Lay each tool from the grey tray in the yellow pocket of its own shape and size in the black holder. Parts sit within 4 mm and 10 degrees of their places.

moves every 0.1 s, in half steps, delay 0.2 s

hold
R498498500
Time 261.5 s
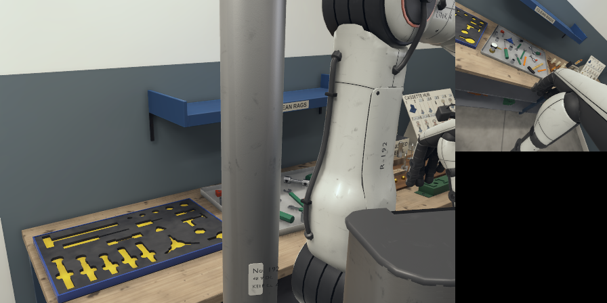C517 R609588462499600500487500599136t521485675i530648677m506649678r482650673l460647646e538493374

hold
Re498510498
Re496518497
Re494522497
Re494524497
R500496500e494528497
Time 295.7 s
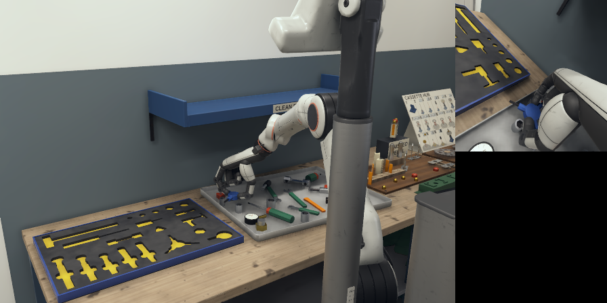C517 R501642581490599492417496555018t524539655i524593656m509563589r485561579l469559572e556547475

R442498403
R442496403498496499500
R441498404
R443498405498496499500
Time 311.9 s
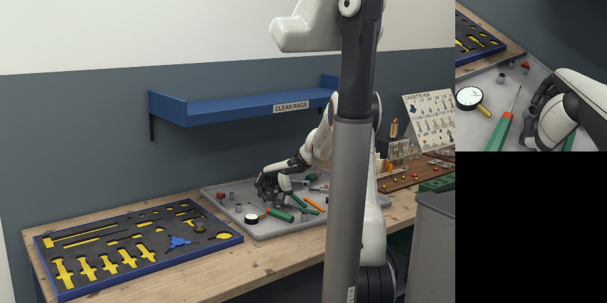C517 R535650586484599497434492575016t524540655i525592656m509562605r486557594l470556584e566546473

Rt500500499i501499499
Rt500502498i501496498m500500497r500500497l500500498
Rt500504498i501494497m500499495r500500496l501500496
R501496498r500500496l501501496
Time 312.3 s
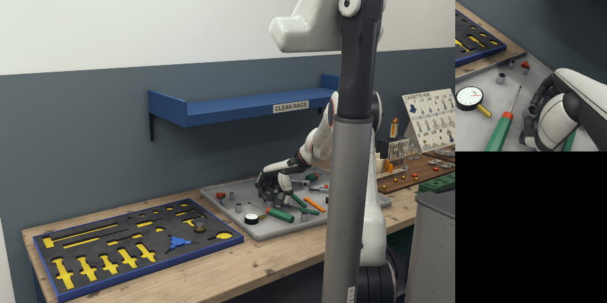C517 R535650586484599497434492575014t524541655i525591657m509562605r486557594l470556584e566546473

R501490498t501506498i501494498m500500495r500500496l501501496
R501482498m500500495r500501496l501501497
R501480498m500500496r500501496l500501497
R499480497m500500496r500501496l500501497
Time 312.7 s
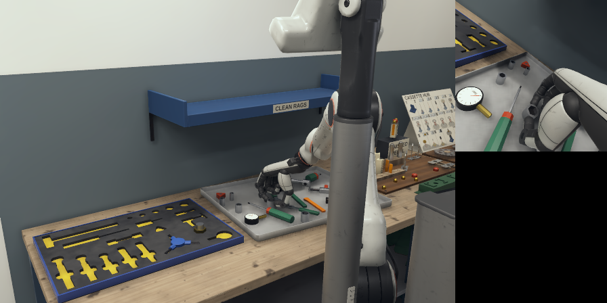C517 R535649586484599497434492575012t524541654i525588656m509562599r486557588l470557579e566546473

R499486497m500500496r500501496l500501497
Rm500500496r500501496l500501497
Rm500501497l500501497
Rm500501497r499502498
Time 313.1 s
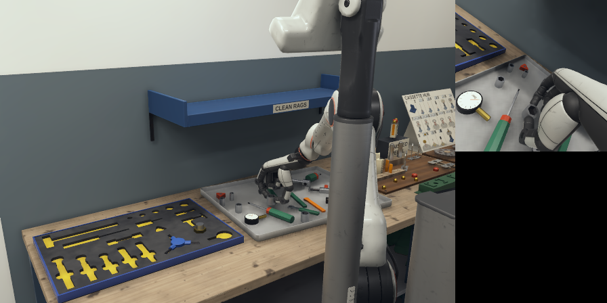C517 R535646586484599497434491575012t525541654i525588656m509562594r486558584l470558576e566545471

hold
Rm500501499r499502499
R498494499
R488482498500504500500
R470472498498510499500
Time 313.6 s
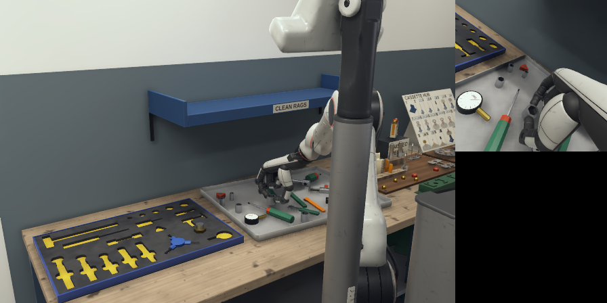C517 R535646586484599497434492575013t525541654i525588656m509563589r485560580l469559572e566545472

R443472497499518497500
R418478498499526497500
R408484495499530497500
R408488495499530497500
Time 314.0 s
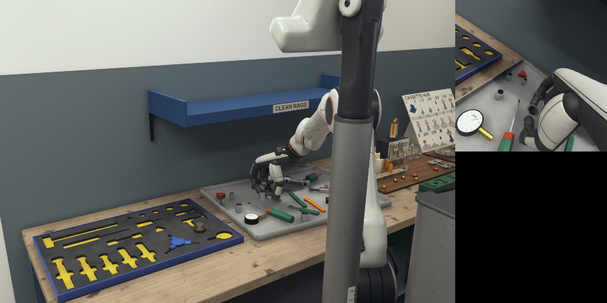C517 R526641586485599497442493581013t525541654i525588656m509563589r485561580l469559572e563544468

R414492496501528498500
R422494498501526498500
R428494496500524500500
R429496497502522501500
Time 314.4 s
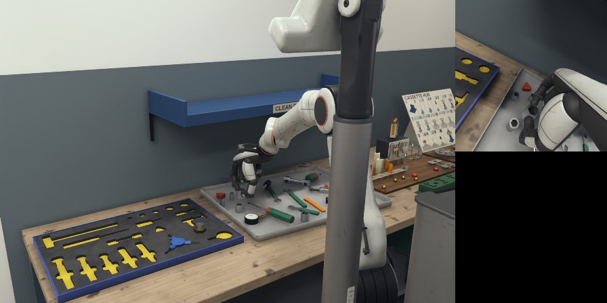C517 R509640586486599499459495591013t525541654i525588656m509563589r485561580l469559572e557542464

R430498496502524501500
R429500495502524501500
R426502495502524501500
R426504495504524500500
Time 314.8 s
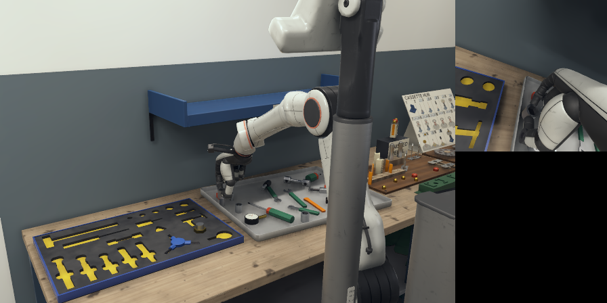C517 R491640585487599501478496598013t525541654i525588656m509563589r485561580l469559572e552543464

R425506497504526500500
R416508497506530501500
R417512500504528500500
R432512501503522499500
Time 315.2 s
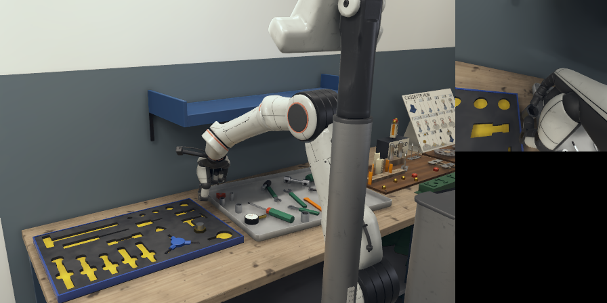C517 R475641585488599506497494600013t525541654i525588656m509563589r485561580l469559572e544545466

R455512504500514500500
R478510504500508500500
R494504503
hold
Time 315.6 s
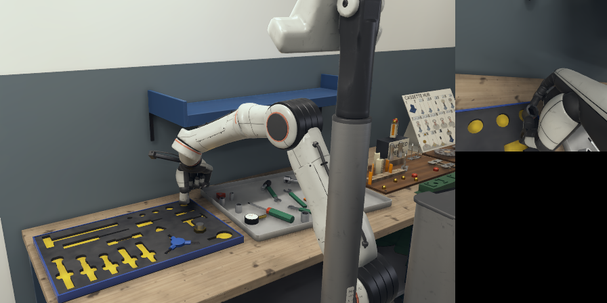C517 R461644586489599509512492599013t525541654i525588656m509563589r485561580l469559572e533551471

hold
R503498499
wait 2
R504500500
R504502500499500502500
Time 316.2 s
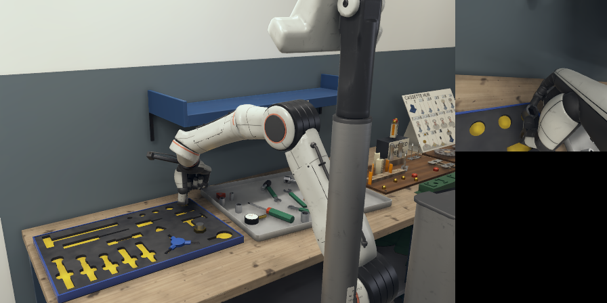C517 R461645586490599509513492599013t525541654i525588656m509563589r485561580l469559572e532552472

R503504499
R503504499
R503504499
R503506499
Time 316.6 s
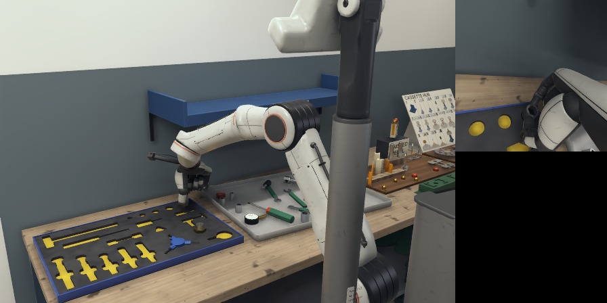C517 R461646587489599509513493599013t525541654i525588656m509563589r485561580l469559572e532552472

R501506498
R501504498
R501502498
hold
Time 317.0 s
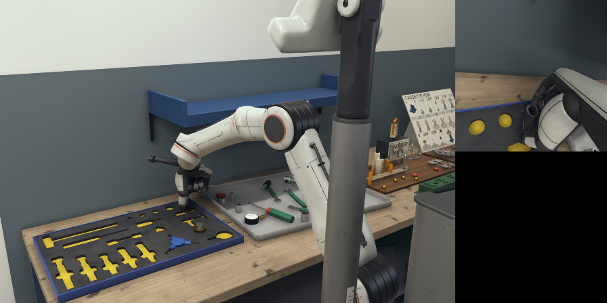C517 R461648587489599509513493599013t525541654i525588656m509563589r485561580l469559572e532552473

hold
R503498499499500497500t501505499i500495499
Rt500502499i500498499
R503498499499500502500t500499500i501500500
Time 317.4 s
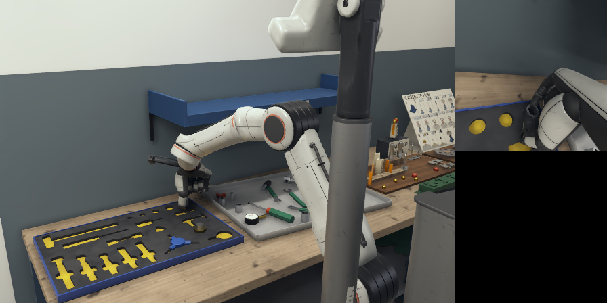C517 R461648586489599509513493599013t525541654i525588656m509563589r485561580l469559572e532552473

R503498499500500504500i501501500
Rt500499500i500502500
R501498498501500498500t499498500i499502500
R501496498t499496501i499504500
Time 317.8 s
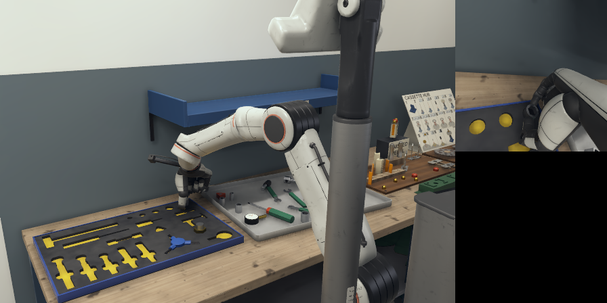C517 R461648587488599508513493599015t525540654i526590656m509563589r485561580l469559572e532552473

R504492497t499496500i499505500m500499507r500499502l501498505
R514484494t500499500m500497510r500497509l500498504
R530476491500498500500m500498511r501498506l500497508
R555476486499498497500t500501500m500500508l500499505
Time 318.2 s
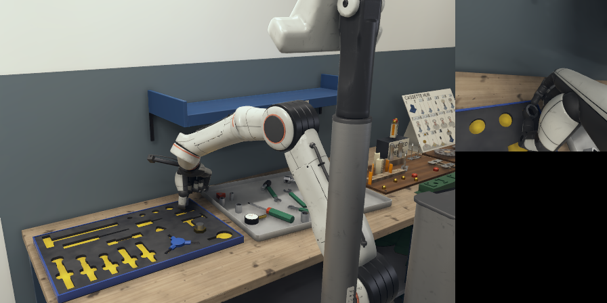C517 R461647586490599509513493599021t524536655i524595656m509562594r485560582l469558575e532552473

R577482481498498495500i500501500m500501505r500500503l501500504
R591488481497496494500m500501503l501500502
R597490482495496493500r500500503l501500502
R597490482495498493500r500500503l501500502
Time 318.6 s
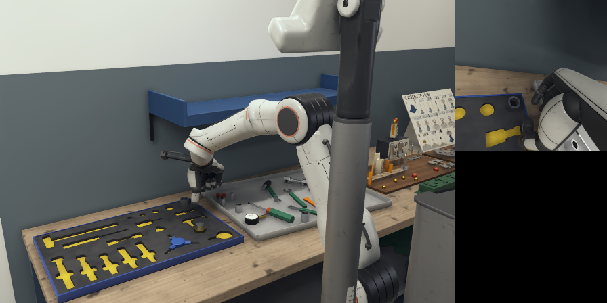C517 R474643583492599508511493599021t524537654i524596656m509562604r486558589l469556581e538547467

R595492482495498493500r500500503l501500502
R591494484496498491500
R586498486496498491500r500499502l500499501
R565506488497498494500
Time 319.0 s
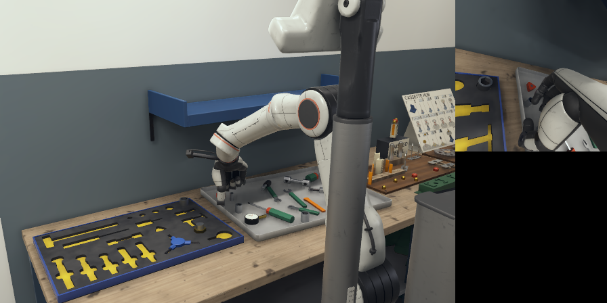C517 R495642579496600505508496600021t524537654i524597657m509562605r486558592l470556584e548542460

R542514492
R521516495499500497500
R508510497
hold
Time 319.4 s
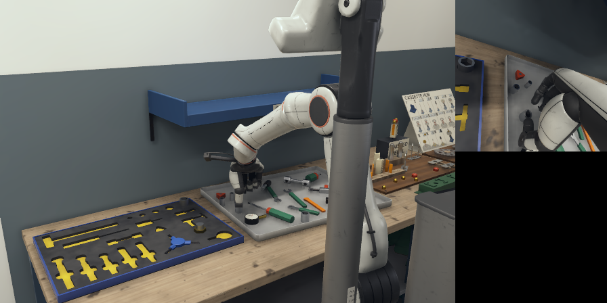C517 R508644577500600503506497600021t524537654i524597657m509562605r486557594l469555585e553540456

hold
R500498500
hold
R501500498t500502500i500498500
R500510500t500503499i500497499r500500499l501500499
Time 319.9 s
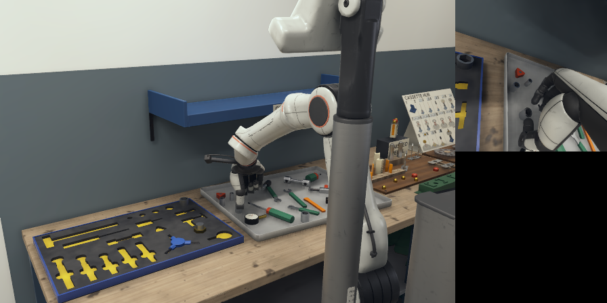C517 R508645577500600503507497600021t524537654i524597657m509562605r486557594l470555585e553540457

R500522500t500501500i500498500r499500500l501500500
R500522500t500503499i500497499m500500499r500500499l500500499
R501514498t500500501i500500501m500500501r500500501l500501500
Ri500501500l500501500
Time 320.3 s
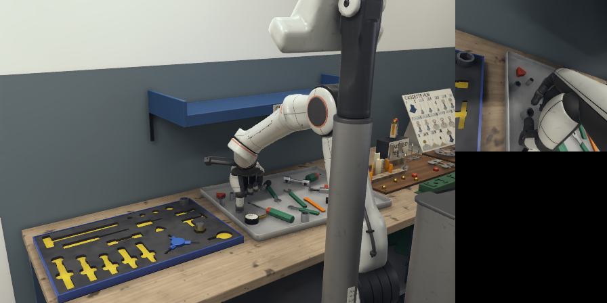C517 R508647577501600503506497600018t524539654i524594656m509562605r486557593l470555584e552541458

Rl501500500
hold
hold
Rt500505499i500495500
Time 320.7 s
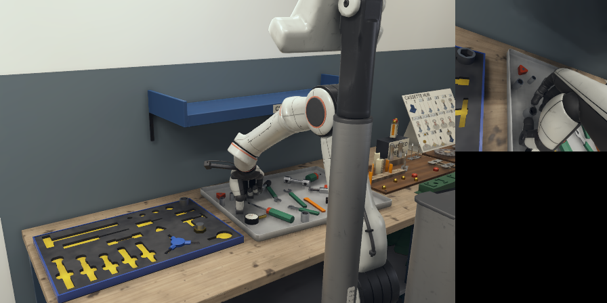C517 R508650577500600503507497600018t524539655i524595656m509562606r486557594l470556584e552541459

hold
Rt500504500i500495500
Ri500495500
Rt500501500i500495500
Rt500502500i500495500
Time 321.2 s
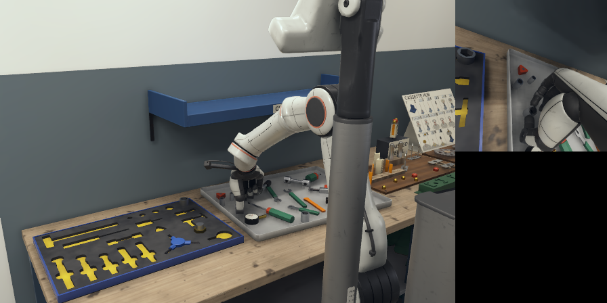C517 R508650577500600503507497600011t524544654i525590656m509562606r486557594l470556584e552541459

Rt500503500i500498500
Rt500500499i500499499m500500499r500500499
Rt501502498i501497498m500500496r500501497l500500498
Rt501505497i501494497m500499495r500500496l501500496
R502494501i501495498m500500495r500500496
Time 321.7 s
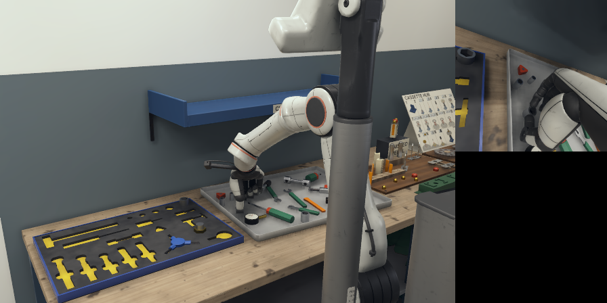C517 R508650577500600503507497600008t524544655i525586657m509562605r486557594l470556584e552541458

R503488499t500506498i501495498m500500495r500500496l501501496
R501482498t500506499i501495498m500500496r500500496l501501496
R501480498m500500496r500501496
R500482500m500500496r500501496l500501497
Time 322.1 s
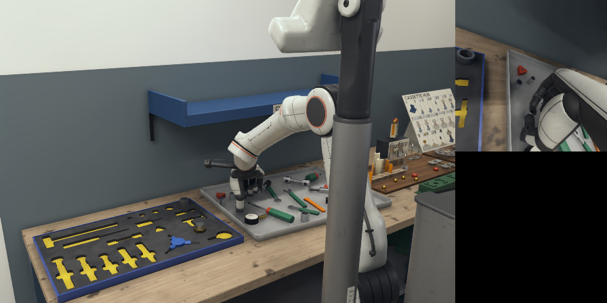C517 R508648577501600503507497600006t525545654i526585656m509562598r486557588l470556579e552541458

Rm500500496r499501496l500501497
R501494498i501494498m500500496r499501496l500501497
hold
Rm500501497r500502498l500501498
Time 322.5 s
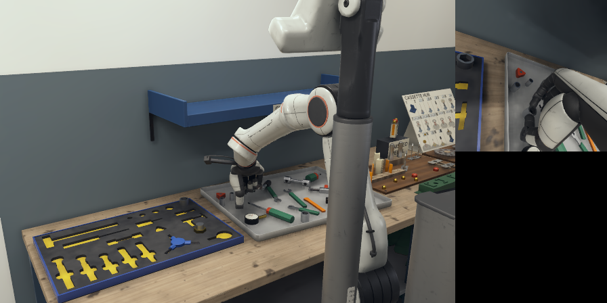C517 R508646577500600503507497600006t524546654i526585656m509562593r486558583l470558575e552541457

hold
Rm500502499r500502499l500501499
R494492499500498500500
R479478498500496500500r499502499
R451472495500494500500
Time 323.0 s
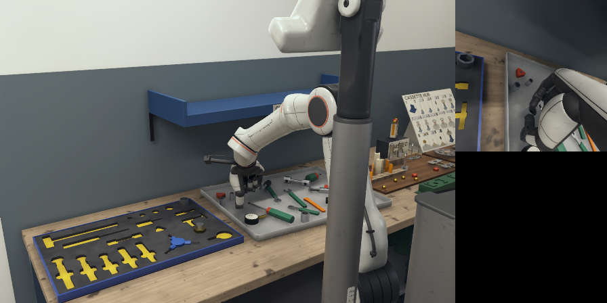C517 R508646577500600503507497600007t524546654i526585657m509563589r486559580l469559573e552541457

R420478493500490500500
R399488491500488500500
R392494491500488500500
R390496491502486501500
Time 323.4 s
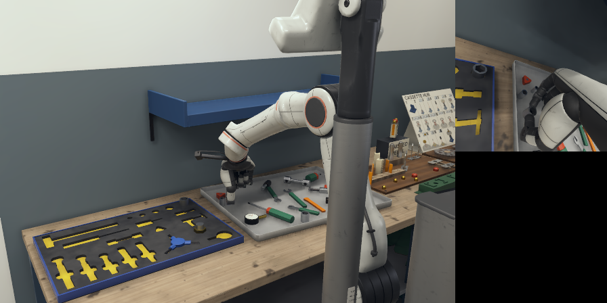C517 R500642577500600503503497600007t524546654i526585657m509564589r485561580l469559572e550541458

R390496491502486501500
R392496491502486501500
R392496491501486503500
R395498491501486503500
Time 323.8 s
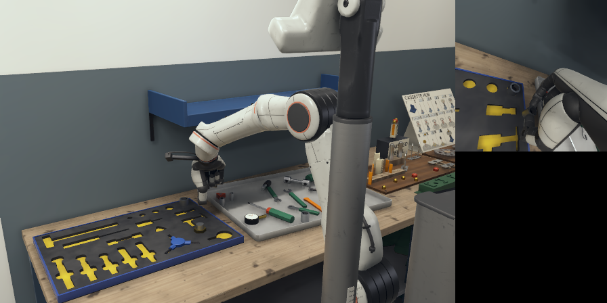C517 R477641575501600503493497600007t524546654i526585657m509564589r485561580l469559572e541545463

R395498491502486501500
R407504493502488501500
R430512496501492503500
R461516498500496504500
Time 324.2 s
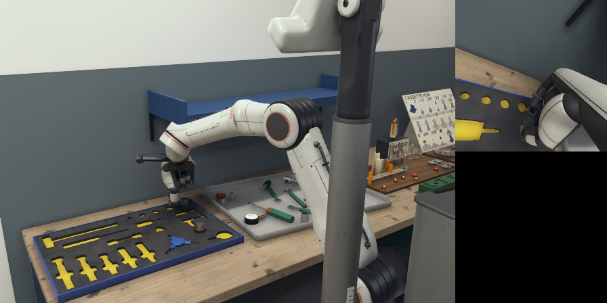C517 R450641573502600504482496598007t524546654i526585657m509564589r485561580l469559572e530550468

R485512499
R500506500501498503500
R503500499
hold
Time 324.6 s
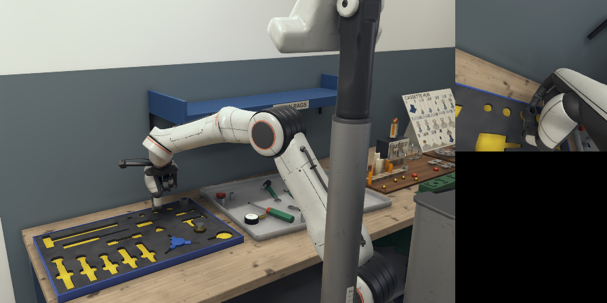C517 R439644572501600504478497597007t524546654i526585657m509564589r485561580l469559572e524555471

hold
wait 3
R504496500
hold
hold
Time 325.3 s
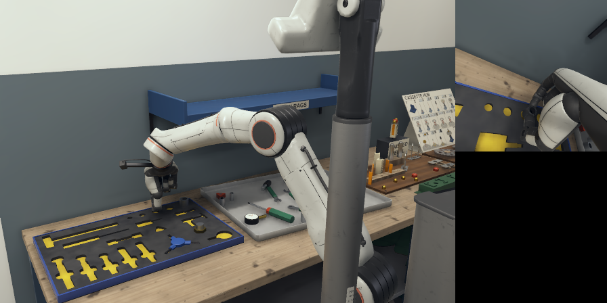C517 R439644572500600504477496597007t524546654i526585657m509564589r485561580l469559572e525554471

R503498499
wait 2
R501500498500502500500
R501502498
R501504498
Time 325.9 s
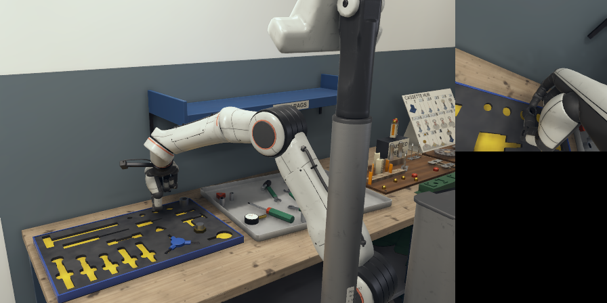C517 R439644573500600504477496597007t524546654i526585657m509564589r485561580l469559572e525554471

R503504499
R503504499
R503504499
R501504498
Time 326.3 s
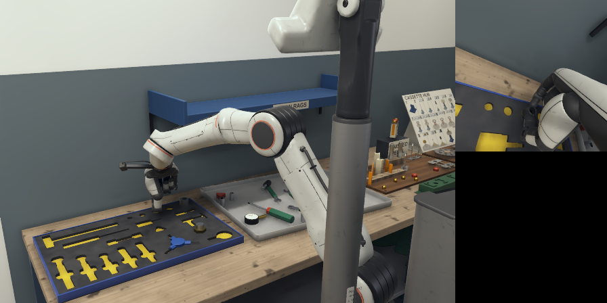C517 R439646572501600504478496597007t524546654i526585657m509564589r485561580l469559572e524555471

R501506498
hold
R503500499
R503498499
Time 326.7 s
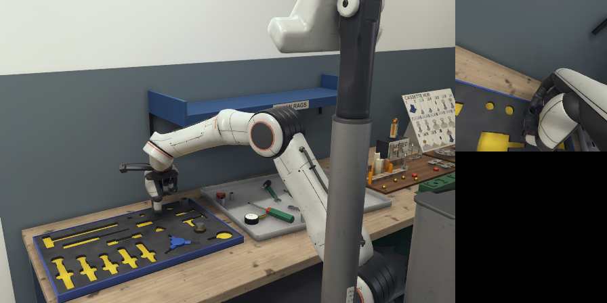C517 R439647572500600504478496597007t524546654i526585657m509564589r485561580l469559572e524555471

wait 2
R503498499501500498500t501503499i500497499
Rt499500500i500499500
Rt500499500i500501500
R503498499501500503500t500498500i500502500
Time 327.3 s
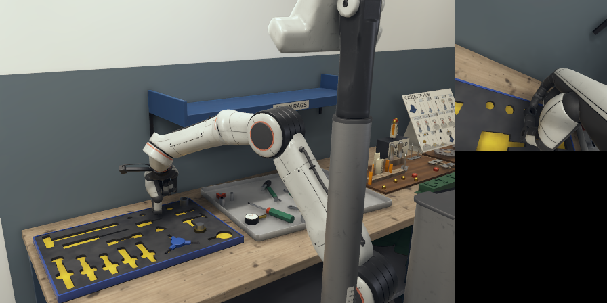C517 R439648572501600504478496597008t525545655i525585657m509564589r485561580l469559572e524555471

Rt500498500i500502500
R503496499500500500500t500497500i500503500
R503494499t500496500i499505500m500499506r500497504l501497503
R504492500t500498500m500499508r501496505l501496505
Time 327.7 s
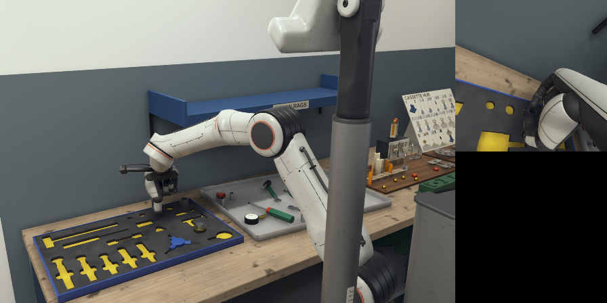C517 R439648572500600505478495597011t524543655i525587657m509564589r485561580l469559572e524555471

R515484501m499500508r500498509l501498508
R530476502502504501500m499500508r500499507l501499506
R556472509504506502500m500499507r500500506l501499504
R578478518504508502500m500500503l500500502
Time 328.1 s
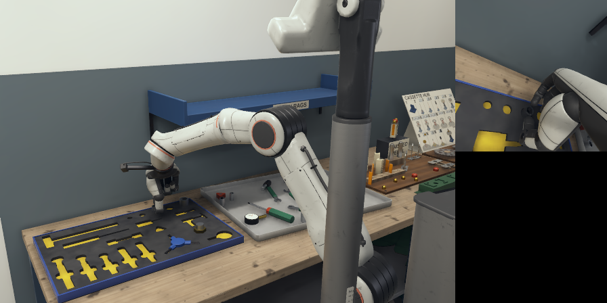C517 R441645573501600505478495598016t524540655i524592657m509563598r486558588l469556579e525554471

R591486529504510502500m500500503r500500503l500500502
R594492533504512502500l500500502
R593494537502512501500i500500499l501500502
R592494541500512500500m500500501
